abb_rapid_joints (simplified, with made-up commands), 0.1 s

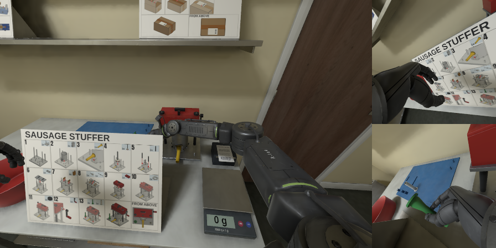R joints 79 34 -92 73 111 -25 68, 661 -45 160, -4 94 -35, 88 -13 -45, 4, tips 15 27 104, 14 50 106, 6 38 53, -8 36 47, -18 35 43. L joints 114 69 -93 119 79 -80 51, 492 269 323, -1 0 -100, -100 0 1, 36, tips 13 -15 104, 20 -64 106, 5 -64 105, -8 -34 55, -18 -33 50. Torso joints 709. Base. Head -25 35. Camera 134 -37 596, 74 -35 -57, -43 -90 0
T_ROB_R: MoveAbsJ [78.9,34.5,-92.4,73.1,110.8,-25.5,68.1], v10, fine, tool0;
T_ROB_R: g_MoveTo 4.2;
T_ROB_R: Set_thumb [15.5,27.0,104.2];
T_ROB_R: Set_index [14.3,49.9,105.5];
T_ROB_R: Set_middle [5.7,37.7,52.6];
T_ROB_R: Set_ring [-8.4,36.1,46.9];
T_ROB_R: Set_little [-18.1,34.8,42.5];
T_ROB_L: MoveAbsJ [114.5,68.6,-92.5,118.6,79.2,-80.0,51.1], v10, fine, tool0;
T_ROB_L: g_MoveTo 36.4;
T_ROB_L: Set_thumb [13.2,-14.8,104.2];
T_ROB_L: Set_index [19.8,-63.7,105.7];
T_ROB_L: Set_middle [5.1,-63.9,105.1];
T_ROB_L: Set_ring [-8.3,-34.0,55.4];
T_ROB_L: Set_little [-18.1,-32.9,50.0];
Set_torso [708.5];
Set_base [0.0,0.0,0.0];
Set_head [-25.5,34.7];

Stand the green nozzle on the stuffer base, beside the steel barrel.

T_ROB_R: MoveAbsJ [75.4,36.5,-88.1,74.3,116.6,-24.1,71.3], v200, fine, tool0;
T_ROB_R: g_MoveTo 0.0;
T_ROB_R: Set_thumb [17.1,43.0,99.0];
T_ROB_R: Set_index [16.0,34.5,98.8];
T_ROB_R: Set_middle [5.7,37.2,52.9];
T_ROB_R: Set_ring [-8.6,35.5,46.5];
T_ROB_R: Set_little [-17.5,34.0,43.1];
T_ROB_L: g_MoveTo 36.5;
T_ROB_L: Set_thumb [12.9,-14.5,104.2];
T_ROB_L: Set_index [19.7,-63.8,105.2];
T_ROB_L: Set_middle [5.3,-64.1,105.0];
T_ROB_L: Set_ring [-8.4,-33.7,54.8];
T_ROB_L: Set_little [-17.9,-32.9,50.1];
Set_head [-25.3,34.6];
